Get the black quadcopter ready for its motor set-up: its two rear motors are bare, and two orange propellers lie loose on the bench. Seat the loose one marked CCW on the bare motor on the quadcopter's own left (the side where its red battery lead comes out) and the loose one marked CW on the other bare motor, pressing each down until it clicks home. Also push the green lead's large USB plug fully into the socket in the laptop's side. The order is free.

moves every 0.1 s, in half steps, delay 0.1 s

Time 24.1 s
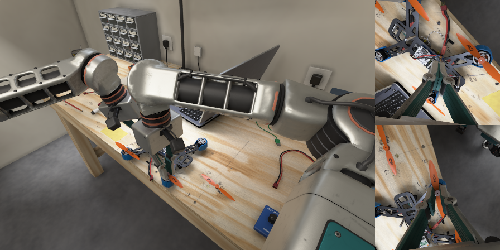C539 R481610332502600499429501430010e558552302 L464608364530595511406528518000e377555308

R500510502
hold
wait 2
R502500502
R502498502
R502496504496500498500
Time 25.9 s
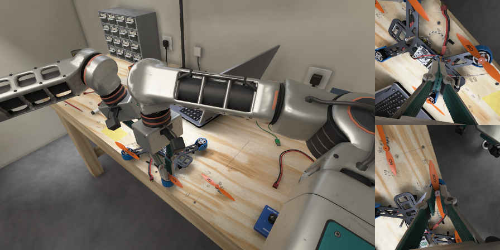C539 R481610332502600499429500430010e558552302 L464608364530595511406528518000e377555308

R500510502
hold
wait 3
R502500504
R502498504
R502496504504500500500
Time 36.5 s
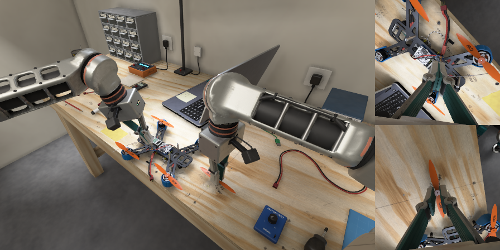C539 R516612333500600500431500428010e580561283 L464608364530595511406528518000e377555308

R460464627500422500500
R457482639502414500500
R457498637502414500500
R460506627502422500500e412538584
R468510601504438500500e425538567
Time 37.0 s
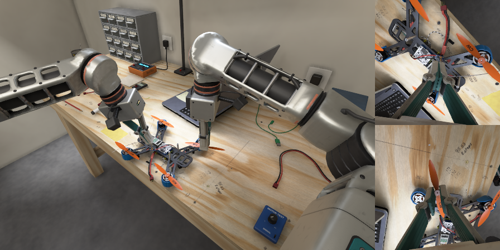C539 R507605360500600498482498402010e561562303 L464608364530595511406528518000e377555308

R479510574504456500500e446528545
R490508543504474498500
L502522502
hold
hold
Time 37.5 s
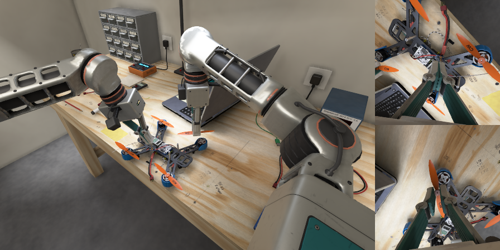C539 R503606372500600500508500400010e554566309 L464608364530595511406528518000e377555308

hold
hold
L500522502
R502504502
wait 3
R506504497
R513508491
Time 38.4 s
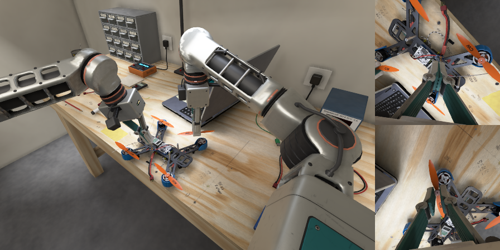C539 R504607371500600500508500400010e554566309 L464608364530595511406528518000e377555308

R522512484500500498500
R524518482498500496500
R519520486
R513520491
R506518497
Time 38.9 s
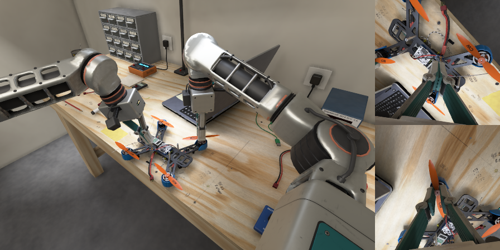C539 R508610368502600500508500400010e559567306 L464608364530595511406528518000e377555308

R504514500
R502510502
hold
hold
R500510502500500498500
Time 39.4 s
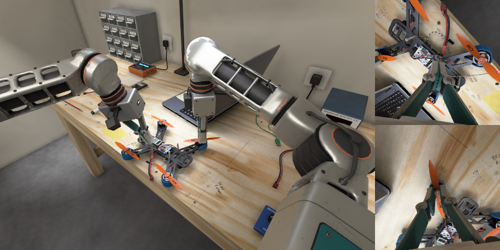C539 R508611367502600500508500400010e559568306 L464608364530595511406528518000e377555308

R500514502
R500518502
R500522504
hold
hold
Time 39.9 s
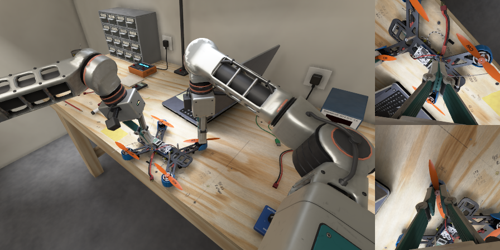C539 R508612367503600501508500400010e559569306 L464608364530595512406528518000e377555308

hold
R502510502
R502502502500500500513
R502500502
hold
R500500502
R500498504500500500510 L500518502
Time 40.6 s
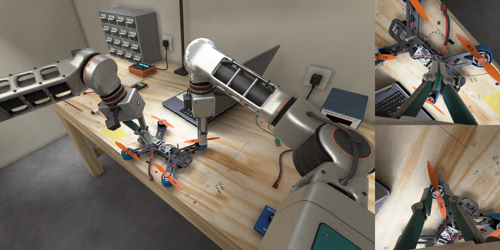C539 R508611367503600501508501400024e560569306 L464608364530595511406528518000e376555308

R500482504 L500506502
R502464502 L500492504
R510432497498494502500 L501478506500498500500
R523408490498486502500 L501464512500496496500
R552404477496470502500e517426465 L502456522503490488500
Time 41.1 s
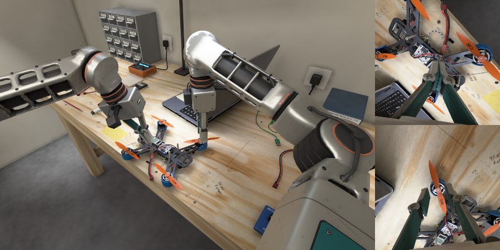C539 R509603367502600500510500400034e559562305 L464606365530595511406528518000e378554307

R584422466494456501500e539432445 L502456540506484480500
R617454455492440501500e561450429 L504464561507478471500
R635478452490428503500e570472422 L507474573507472465500
R646494463489418505500e563484430 L507488579508470459500
R650502486489414507500 L504498581508470457500
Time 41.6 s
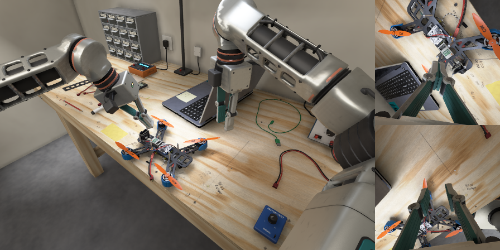C539 R530590359501600497548497412034e571552291 L465597375544587520410544506000e372556309

R649504518489412507500e516498481 L504506583506472456500
R640508545491414507500e487492515 L504510583504474454500
R627514564493422505500e462492539 L507512577504476456500
R610522573495432506500e444508563 L501516574502478458500
R592550571496442504500e441534571 L503518573502478458500
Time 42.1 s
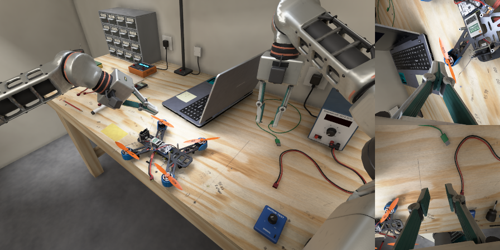C539 R561591365498599490590498457034e568551293 L466598393564569534429570491000e365570312

R583584562498450504500e449556568 L505518575500480454500
R564618546498464502500e467576553 L507524573500480454500
R547638533500476502500 L505530575498484456500
R526630521 L504528563500486462500
R517604508 L502520544501490472500
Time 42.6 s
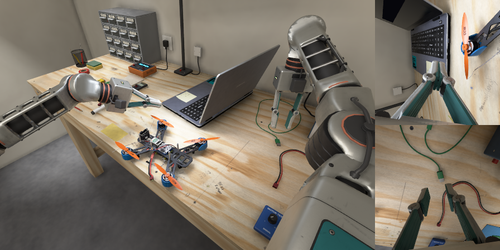C539 R576611376497599487599501486034e562565304 L467603409577546544458589482000e369586312

R508572503502498498500 L502512524502494482500
R502548502
R500530502
R500514502
L500502500
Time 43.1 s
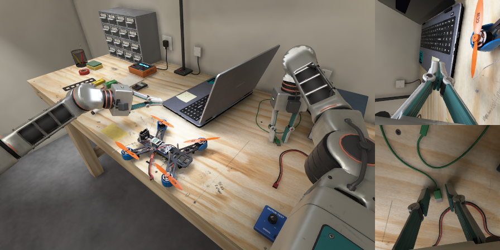C539 R578623376498599488599500487034e564571302 L468604413580537547468593482000e371590312

hold
hold
hold
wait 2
L502502504
hold
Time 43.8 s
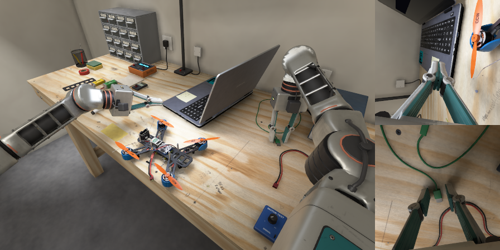C539 R578623376498599488599500487034e564571302 L467605413580537547468593481000e371590312

hold
hold
R500510502498500500466
hold
hold
R500508500
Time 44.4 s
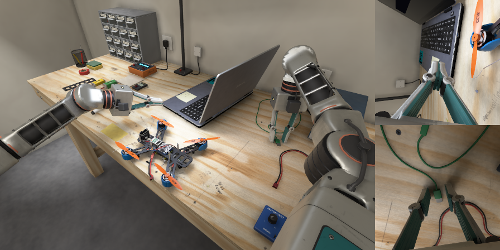C539 R578623377498599488599500488014e564571303 L468605414580537547468593481000e371590312

hold
R494498499502506498500
R484484500506516497500
R464468503513532493500
R443452503521550492500
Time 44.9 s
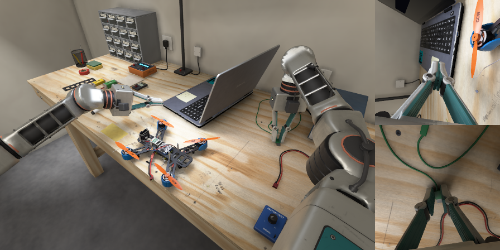C539 R576622377499599490598499482014e567570300 L468605414580537547468593481000e371590312

R425452503527566494500
R415464502532576497500
R411474504536582501500e543486448
R407480503538584506500e534486457
R405484501537584510500e525486464
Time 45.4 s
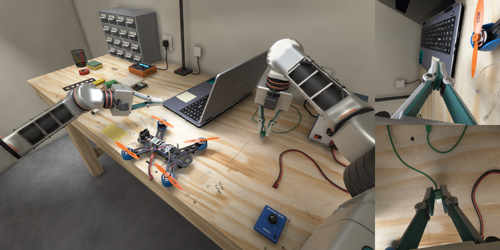C539 R560614378504599512576504436014e577566289 L468605414580537547468593481000e371590312

R403486501537582514500
R401488501537582515500
R397488502537580517500
R395490504536580519500
R393490504534580523500
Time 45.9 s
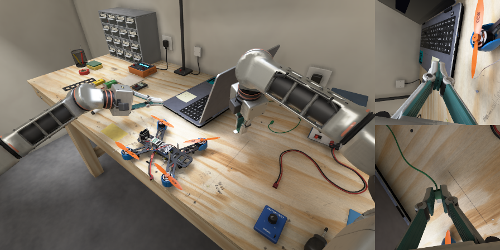C539 R538610378510593535524532408014e578563286 L468605414580537547468593481000e371590311

R395492506528582527500
R397498510521582532500e445460549
R400504517515582534500
R404508519509582535500
R412510522503582534500
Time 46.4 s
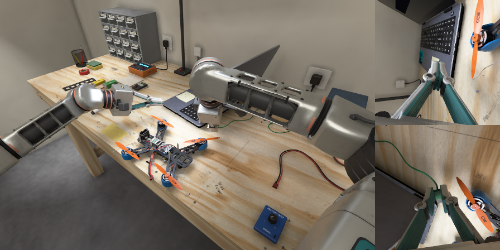C539 R516610380517588544461546421014e566555297 L468605414580537547468593481000e371590312

R421512527501584534500
R433512530501584534500
R443514533501584534500
R451512534501584532500
R456512536501584532500
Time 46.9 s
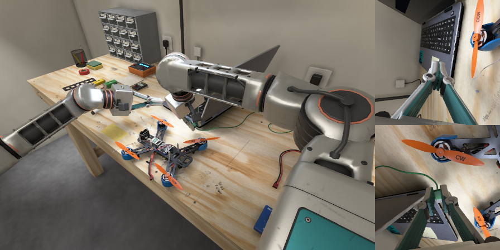C539 R500612386518593532412530463014e548550308 L468605414580537547468593481000e371590312

R462512539501586530500
R466516539501586528500
R468516539500586526500
R468516539500586524500
R468516539500584520500
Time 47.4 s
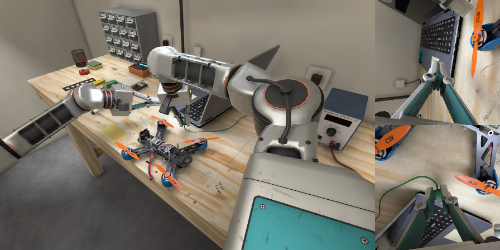C539 R492615395515597521404509525014e532550315 L468605414580537547468593481000e371590312

R468516537498580518500
R471516531499568514500
R477512526499552510500
R487510515500532504500
hold
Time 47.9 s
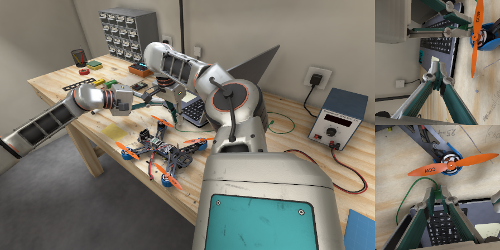C539 R486618402513598512429501571014e516554319 L468605414580537547468593481000e371590312

hold
R500500500502500500500
hold
hold
R500500500
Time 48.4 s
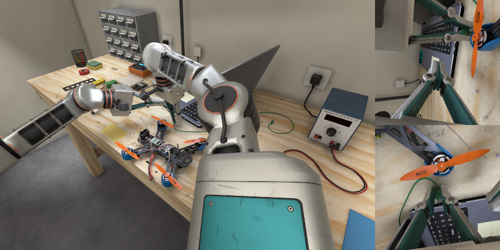C539 R486619402513598512432500573014e516554319 L468605414580537547468593481000e371590312

R500498500e504508502 L500498500
R500496500e504508504 Le494506503
Re508508505 L500496498e487510509
R502498500e509506507 L500496500e481516514
R500496500e515506507 Le474518520
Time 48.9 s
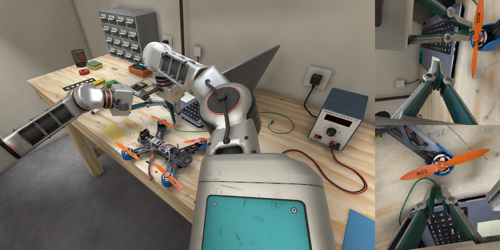C539 R485619402513598512432500573014e517556320 L468605413580537547468593481000e369591313

Re517508510 Le470522525
R500494500e519510512 L500494500e467526529
Re521514514 L500494500e465528531
Re521516514 Le465528533
Re521520516 Le467530535
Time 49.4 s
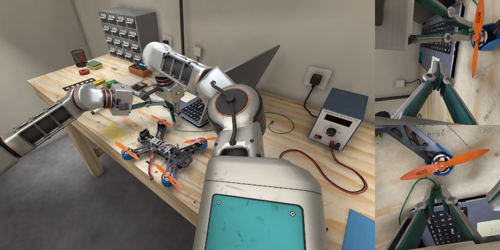C539 R486618402513598512432499573014e522558323 L468604414580537547468593481000e363597319

Re521522516 Le469530535
Re519524516 Le473532536
Re517524516 Le475530536
Re513524515 L500496498e477530534
R500498500e511526515 L500498498e481530532
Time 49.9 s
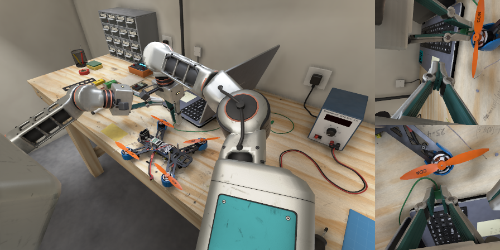C539 R486618402512598513432499573014e526563326 L468604414580537547468593481000e357603327

R500502500e509526513 L500502500e485528529
Re505524511 Le490526525
R500502500e503520508 L500502500500500500500e492522521
R500502500e501518508 L500502500e494520518
R500504500e499516508 L500504500e495516512
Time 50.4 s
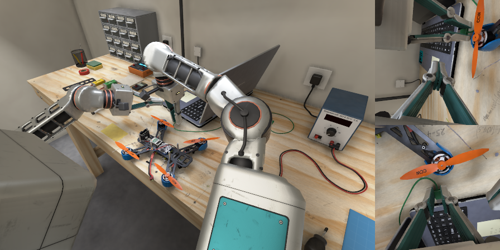C539 R486618402513598513432499573014e528568328 L468604413580537547468593481000e354609332

R500504500498500500500e499512506 L500504502e497512508
hold
L500502500
hold
hold
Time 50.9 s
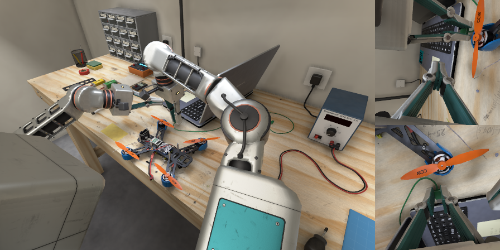C539 R485618402513598512432500573014e528570329 L468604414580537547468593481000e354610333

hold
Le492484499
Le488468497
Le484458495
Le489456493
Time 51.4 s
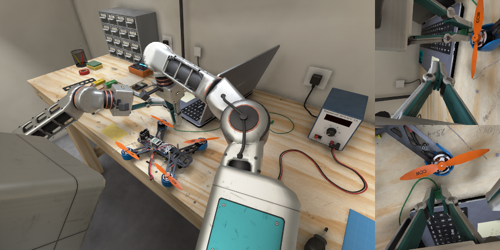C539 R486619402513599512432500573014e528570329 L468605414580537547468593481000e352606333

L500506504
L497514514
L495526530
L496538546
L503542558
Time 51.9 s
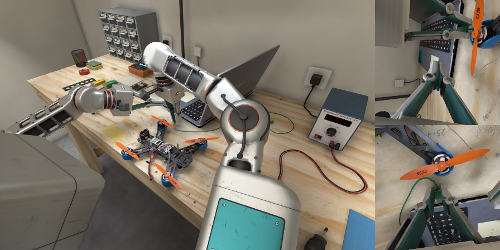C539 R486619402513599512432500573014e528570329 L467607417580537547468593481000e354605333

L512544565
R500502500 L526540565500498500500
R502506500e504508504 L541532554
R502510502e505514507 L545526536
R502514502e509522509 L540524522
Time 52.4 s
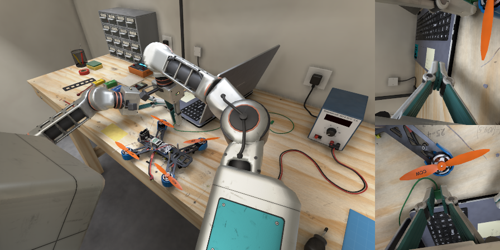C539 R486619402513599512432500573014e528571330 L472616429580538546468593481000e372609333

R500514502e509522509 L527524511e537502495
R500512502e507520509 L518520504e516502498
Re506512505 L510514499e502502498
L506514497
R500502500
